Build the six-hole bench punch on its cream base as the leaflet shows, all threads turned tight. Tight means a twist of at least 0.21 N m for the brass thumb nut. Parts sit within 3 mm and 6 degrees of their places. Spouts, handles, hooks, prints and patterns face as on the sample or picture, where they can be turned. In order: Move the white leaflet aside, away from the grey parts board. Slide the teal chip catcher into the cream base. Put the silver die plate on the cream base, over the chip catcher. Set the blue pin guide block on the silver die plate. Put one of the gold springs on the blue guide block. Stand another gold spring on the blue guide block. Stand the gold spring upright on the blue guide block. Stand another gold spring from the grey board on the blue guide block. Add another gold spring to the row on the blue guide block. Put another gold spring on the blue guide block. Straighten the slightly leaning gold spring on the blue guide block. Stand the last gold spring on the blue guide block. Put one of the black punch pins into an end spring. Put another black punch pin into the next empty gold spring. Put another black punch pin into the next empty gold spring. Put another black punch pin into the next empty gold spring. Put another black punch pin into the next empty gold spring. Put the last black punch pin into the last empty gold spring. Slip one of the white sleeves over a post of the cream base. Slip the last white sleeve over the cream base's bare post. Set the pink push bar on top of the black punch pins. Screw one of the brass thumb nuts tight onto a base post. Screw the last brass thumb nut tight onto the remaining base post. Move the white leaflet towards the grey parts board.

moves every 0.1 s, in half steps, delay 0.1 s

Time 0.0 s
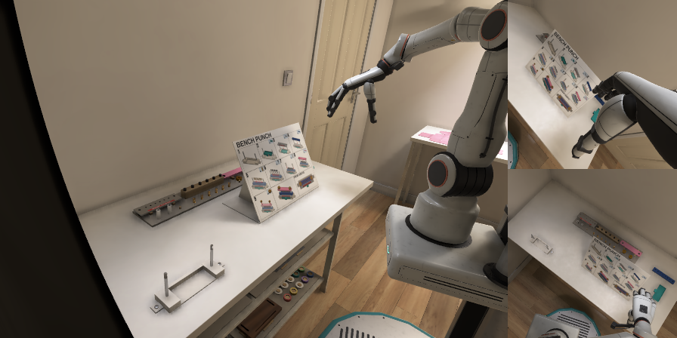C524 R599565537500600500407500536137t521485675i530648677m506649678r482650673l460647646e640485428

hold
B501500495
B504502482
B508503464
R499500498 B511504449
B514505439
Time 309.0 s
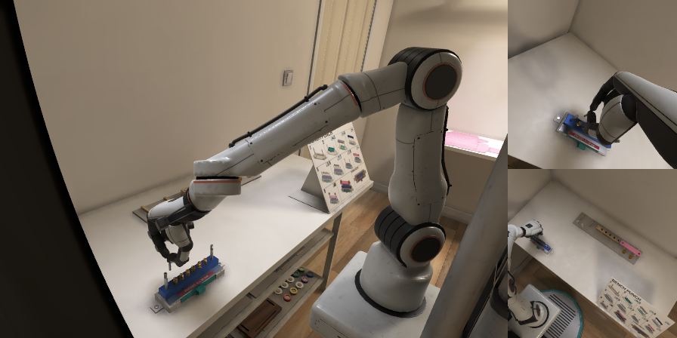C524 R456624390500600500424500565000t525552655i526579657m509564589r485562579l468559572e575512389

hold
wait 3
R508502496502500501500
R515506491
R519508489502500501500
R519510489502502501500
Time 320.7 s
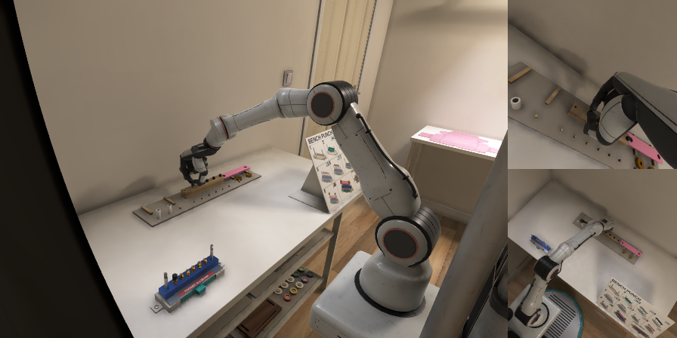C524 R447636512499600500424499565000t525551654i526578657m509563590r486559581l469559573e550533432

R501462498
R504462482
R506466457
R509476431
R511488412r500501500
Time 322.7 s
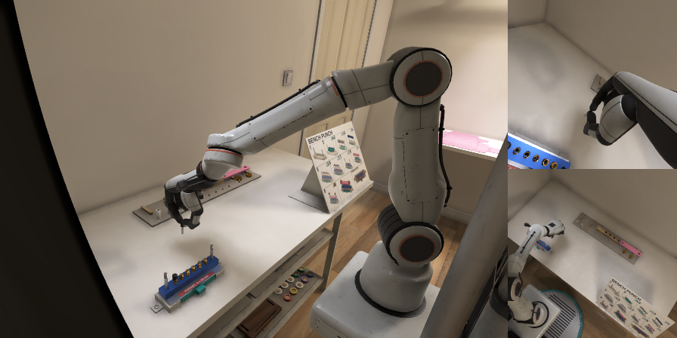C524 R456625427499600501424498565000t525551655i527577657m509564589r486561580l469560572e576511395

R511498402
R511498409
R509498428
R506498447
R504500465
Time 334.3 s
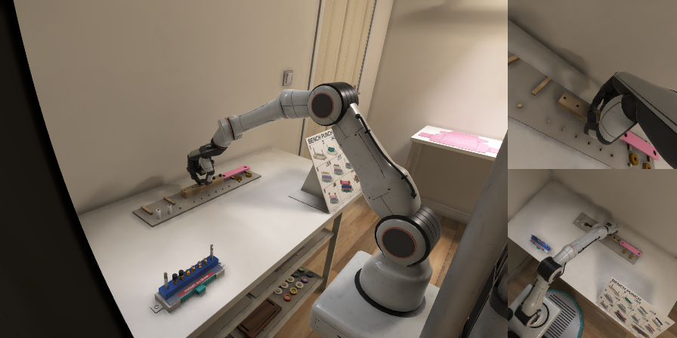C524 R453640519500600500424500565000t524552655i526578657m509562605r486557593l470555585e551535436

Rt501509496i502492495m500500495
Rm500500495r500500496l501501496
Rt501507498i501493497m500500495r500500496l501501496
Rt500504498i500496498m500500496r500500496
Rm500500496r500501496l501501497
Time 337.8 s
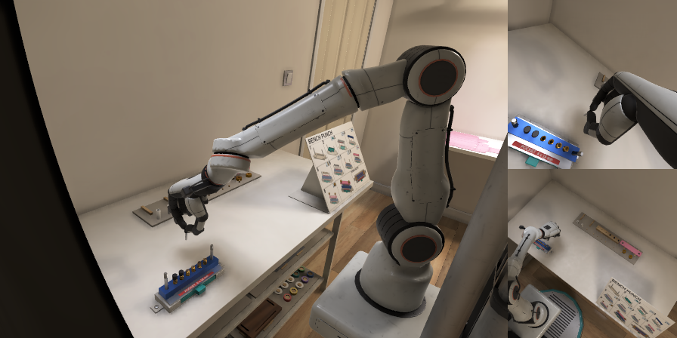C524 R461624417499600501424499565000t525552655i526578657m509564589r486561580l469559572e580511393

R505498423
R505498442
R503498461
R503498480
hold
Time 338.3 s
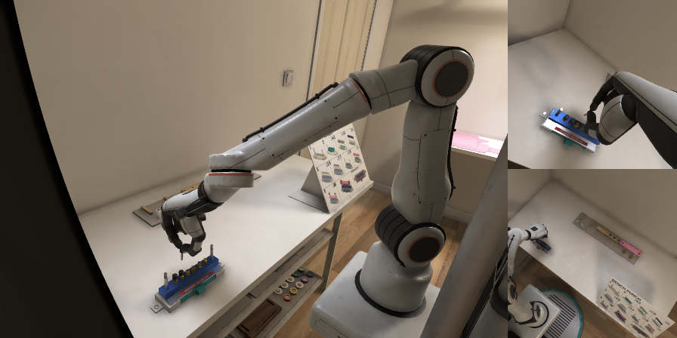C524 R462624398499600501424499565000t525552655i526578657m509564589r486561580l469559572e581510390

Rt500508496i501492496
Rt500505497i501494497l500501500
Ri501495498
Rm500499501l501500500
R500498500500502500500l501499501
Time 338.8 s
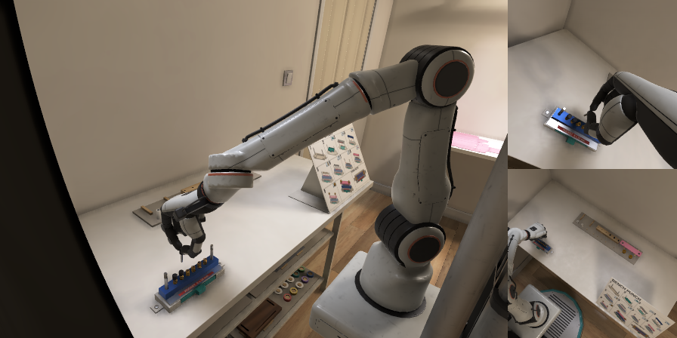C524 R462624397500600500424500565000t525552655i526578657m509564589r486561579l468559572e581510390

R502500501t500504498r500500501
hold
hold
hold
R502498501
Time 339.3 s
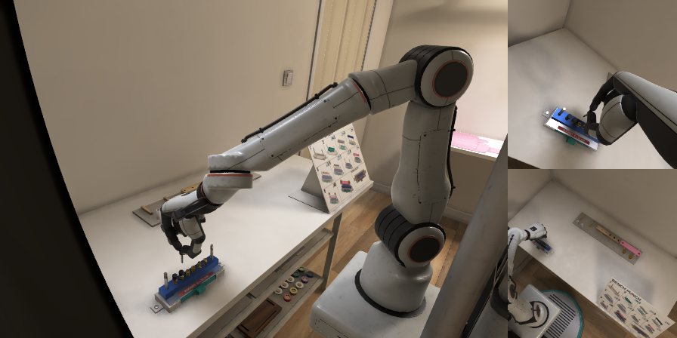C524 R462624397500600500424500565000t525552655i526578658m509563590r486561580l469559573e581511390

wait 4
R508502496502500501500
R515504491
R520506488503498502500
R520508488503498502500
R515510491
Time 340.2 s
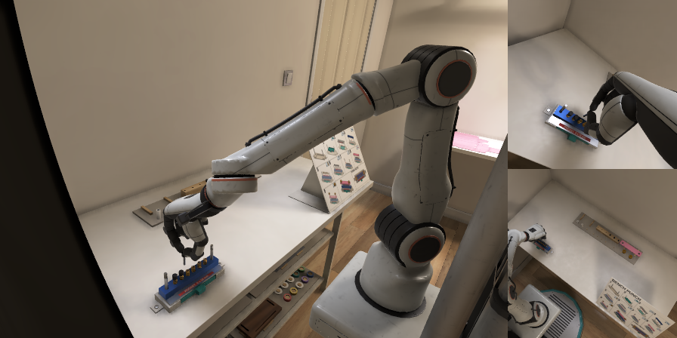C524 R464625396499600502424498565000t524552655i526578658m509563590r486561581l469559573e583510390

R507512498
R503516500
R502518501
R502518501
R502520501
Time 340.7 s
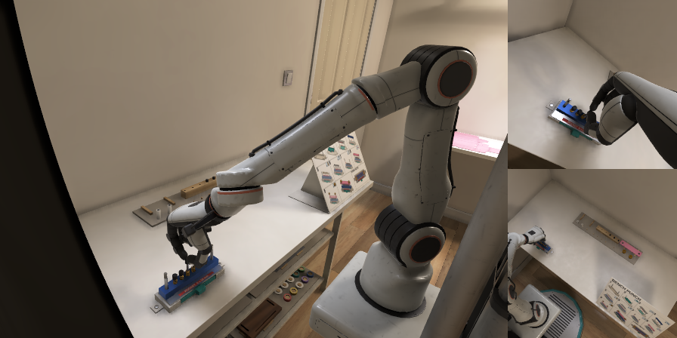C524 R466629394498600502424497565000t524552655i526578658m509563590r486561581l469559573e582510390

R502518501
R502512501
R502510501
R502510501
hold
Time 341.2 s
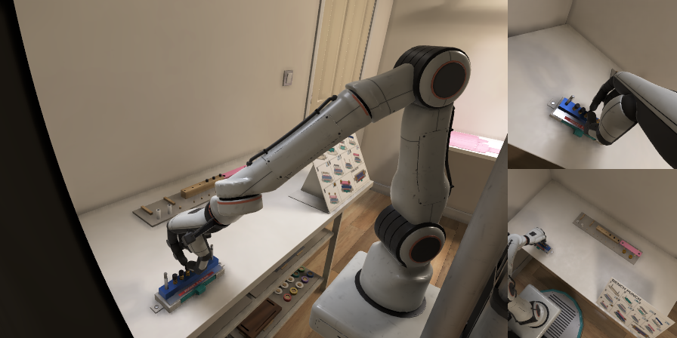C524 R466634394498600502424497565000t524552655i526578658m509563590r486561581l469559573e579511389

hold
hold
Rt500502499i500497498
Rt500501500i500499500
Rt500499500i500501500
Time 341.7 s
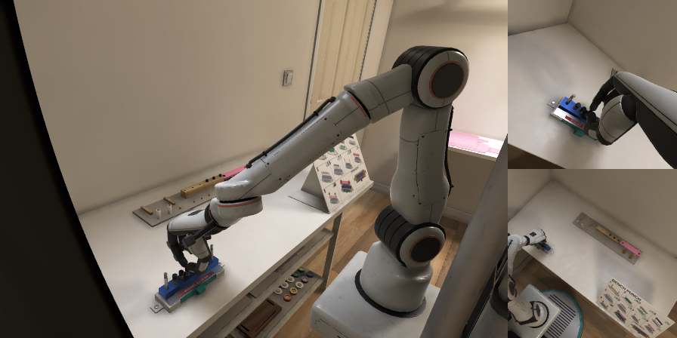C524 R466635394498600502424497565000t524552655i526578657m509563590r486561581l469559573e578511389

Rt500498500i500502500
Rt500497500i500503500
Rt500493500i499509500m500499506r500497504l501498505
Rt500495500m500499508r500498504l500499505
Rt500498500i499505499m500500508r500496506l500499504
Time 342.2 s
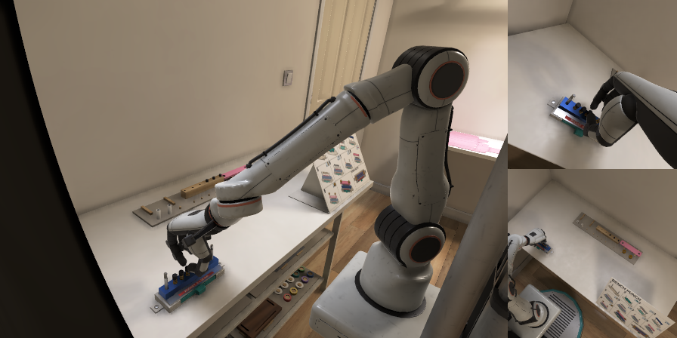C524 R466635394498600502424497565003t524549655i526582658m509563591r486560581l469558574e578511389

Rm499500509r500499508l501497505
Rm499499508r500499507l502497505
Rm500500503r500501505
Rm500500503r500500503l501500502
Rl500501502
hold
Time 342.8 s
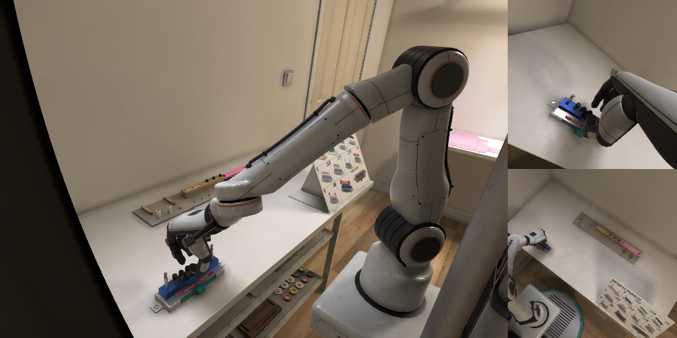C524 R466635394498600502424497565007t524546655i525588657m509562604r486557593l470555583e578511389

hold
R502490501
R503478502
R500464510
R493458525
R482470552
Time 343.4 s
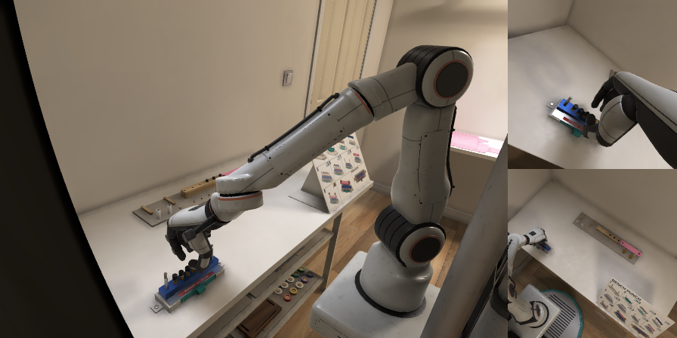C524 R466631395498600502424497565007t524546655i525588657m509562605r486557594l470555584e581510390

R473486576
R471500592
R471500602
R475500603
R478500605
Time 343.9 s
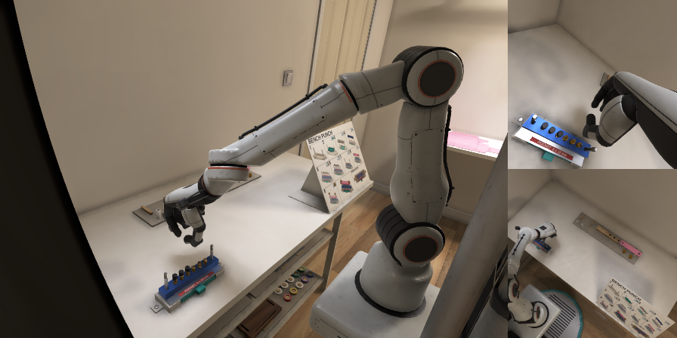C524 R460627412499600502424498565007t524546655i525588657m509562605r486557594l470555584e577511393

R483502606
R487502607
R491502605
R495502606
R503500606502500501500
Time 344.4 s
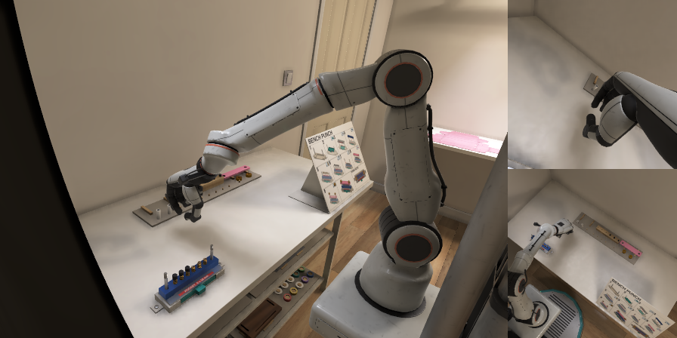C524 R454628443499600501424499565007t524546655i525588657m509562605r486557594l470555584e570513400

R508500606
R511500605
R511502605500502500500
R511502605
R513502607
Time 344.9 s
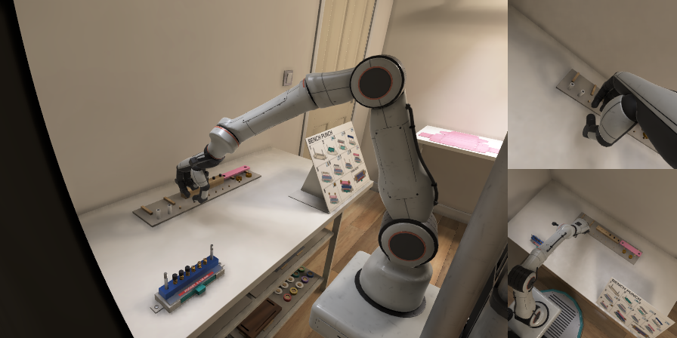C524 R455629471500600500424500564007t524546655i525588657m509562605r486557594l470555584e564517410

R514500605
R513500607
R511502603
R510502600502500501500
R510502600
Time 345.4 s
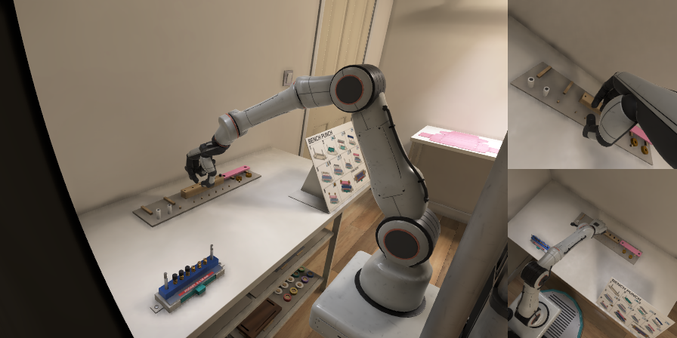C524 R457630500500600500424500565007t524546655i525588657m509562605r486557594l470555584e559523423

R509502591
R509500576
R506498561
R505498542
R505500527500500500500
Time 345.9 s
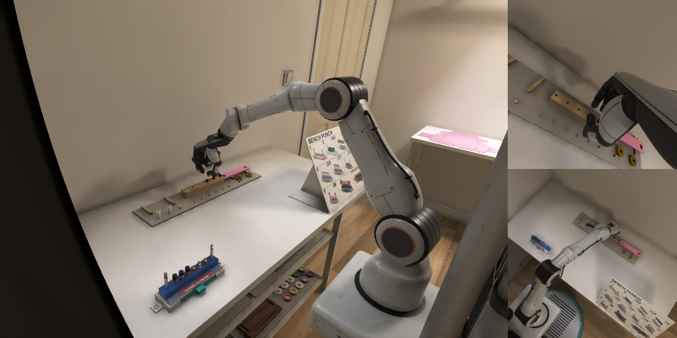C524 R459631522500600500423500564007t524547655i525588657m509562605r486557594l470555584e555532435

R503498512
hold
hold
R501498498
hold
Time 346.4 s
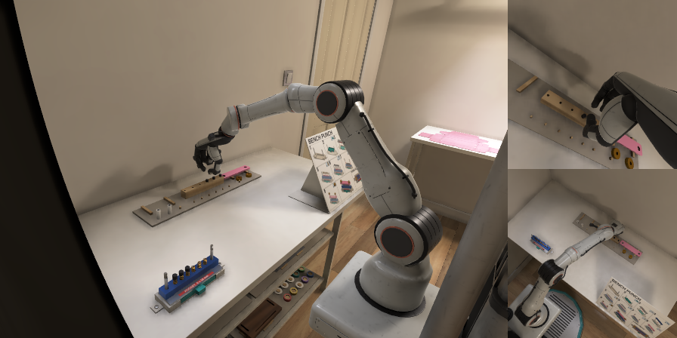C524 R460631527500600500423500564007t524547655i525588657m509562605r486557594l470555584e555534438

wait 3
R501498498
hold
hold
R501498498
hold
hold
R501506498
R502518497
R502530497
R501534498502502501500
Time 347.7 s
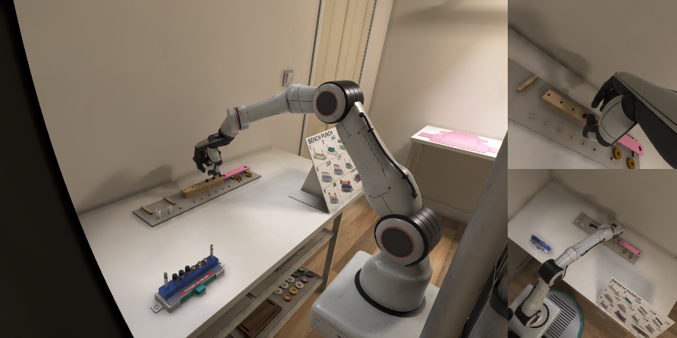C524 R459632527500600500423500564007t524547655i525588657m509562605r486557594l470555584e554534438

R501528498
R501518498
R503508500
hold
hold
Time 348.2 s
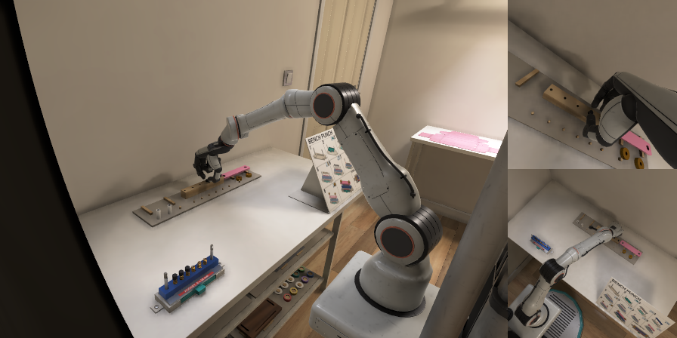C524 R459640527500600500424500565007t524547655i525588657m509562605r486557594l470555584e553535439

R501498498
Rt500503500i500497500
Rt500505500i500495500
Ri501495500
Rt500503500i501494500
Rt500503500i501494500
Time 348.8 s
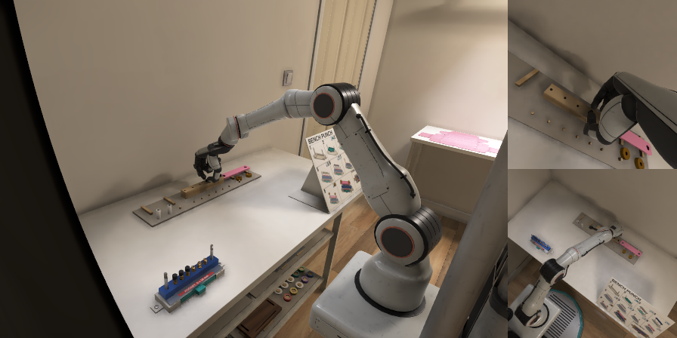C524 R459640527500600500424500565000t524551655i526583657m509562605r486557594l470555584e553535439

Ri500495500
Rt500504500i500494500
Rt500500499i500498499
Rt501504497i501495497m500500497r500500497l501501498
Rt501508495i502492495m500500495r500500496l501501496
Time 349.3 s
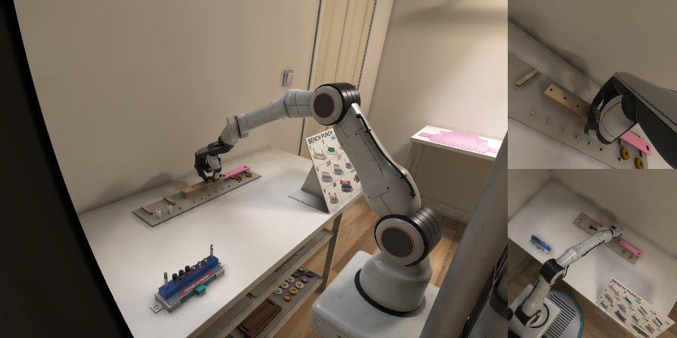C524 R459640527500600500424500565000t524552655i526579658m509562605r486557594l470555584e553535439

Rt501509495i501492495r500500496
Rt501509496i501492496m500500495r500500496l501501496
Rt501506497i501494497m500500496r500500496l501501497
Rt501505498i501495498m500500496r500500496l501501497
Rm500500496r500501496l500501497
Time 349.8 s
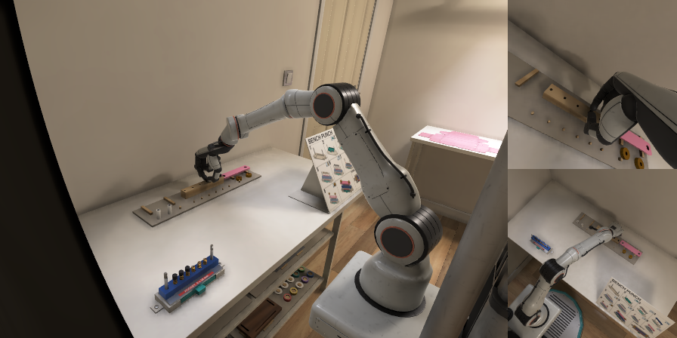C524 R459640527500600500424500565000t524552655i526579657m509562598r486557587l470557578e553535439

Rt500505498m500500496r500501496l500500497
R501494498m500500496r499501496l500501497
R501490498
R501484498m500501497r499502498l500501498
R503482500
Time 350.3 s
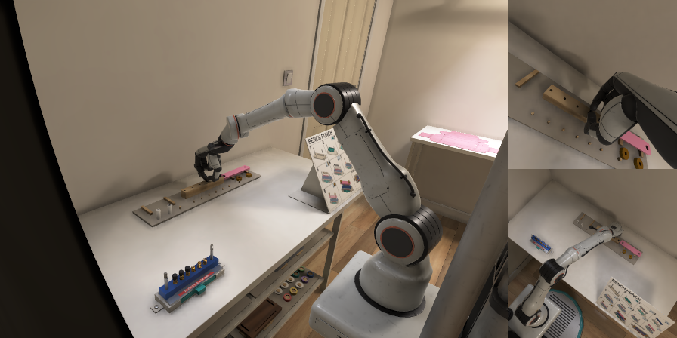C524 R459639527500600500424500565000t524552655i526578657m509562592r486558582l470558574e553535439

R503476500
R503470500
R501464498
R501460496
R503464474
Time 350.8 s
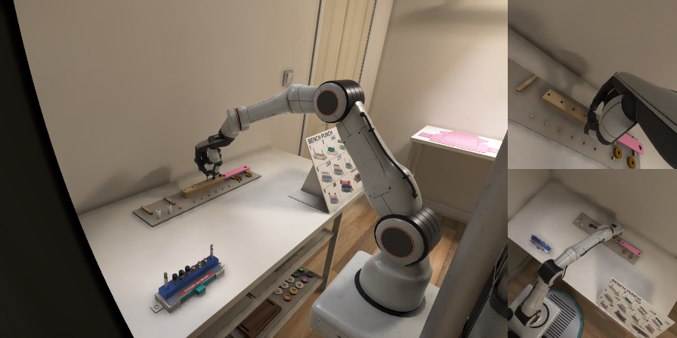C524 R460632526500600500424499565000t524552655i526578657m509563590r486560581l469559573e555533437

R503468451
R504478424
R505490410t501506497i501495497m500501500r500501499
R505498397t501507497i501494497m500501499
R506498395t501508496i501493496
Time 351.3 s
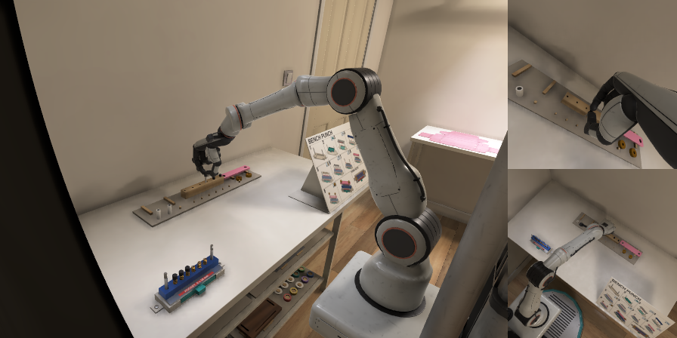C524 R460626509499600501424499565000t524552655i526578657m509563590r486560581l469559573e559525427

R506498395i501492496r500501499l500501499
R506496395t502509495i502491495
R505498397t502510495
R505498397
R507498394t501510495
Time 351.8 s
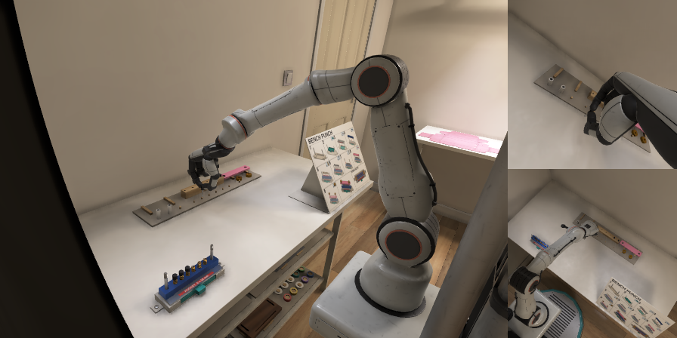C524 R462626481499600501424499565000t524552655i526578657m509564589r486561580l469560572e567516412

R506496395
R506498395
R505498394
R506498395
R506498398
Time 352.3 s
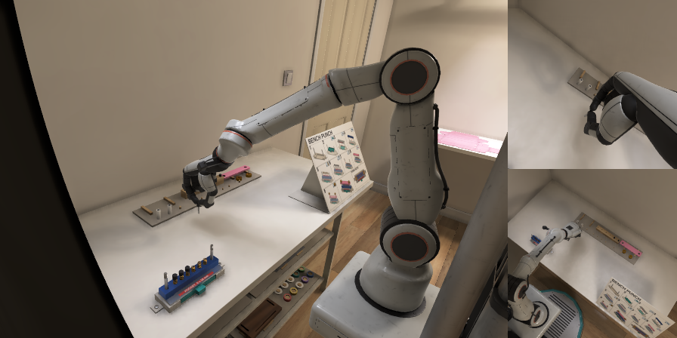C524 R463625455499600501424498565000t524552655i526578657m509564589r486561580l469560572e575512401

R505498397
R506498393
R506498395
R505498397
R505498400
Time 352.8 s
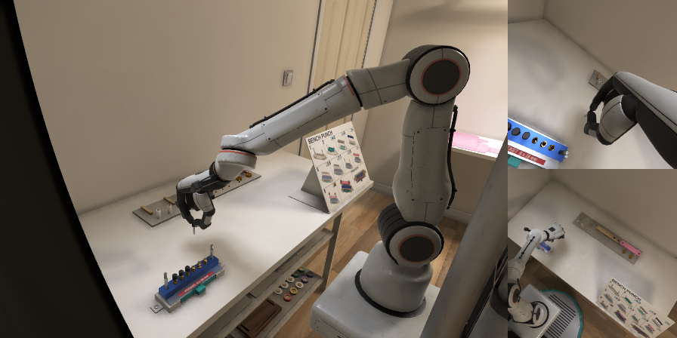C524 R464625427499600502424498565000t524552655i526578657m509564589r486561580l469560572e582510394

R506498408
R505498423
R504500440
R502500458
R501500473
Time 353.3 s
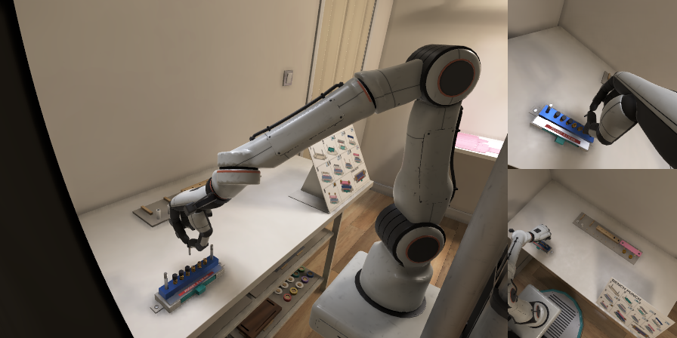C524 R465625403499600501424498565000t524552655i526578657m509564589r486561580l469560572e584510391

R501498486
R502498497t501508496i501492495
R503498502497500500500t501506497i501494497m500500499r499501499
Rt501505498i501495498
Rm500500501r499500500
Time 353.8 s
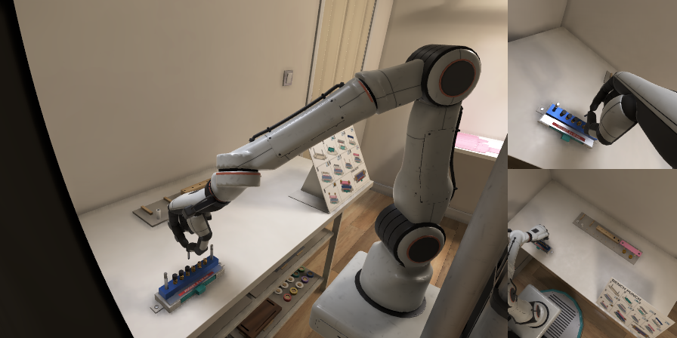C524 R466625400499600500424499565000t524552655i526578657m509564589r486561580l469560572e584510391

Rr500500501l501499501
Ri501495497
R500498503
hold
hold
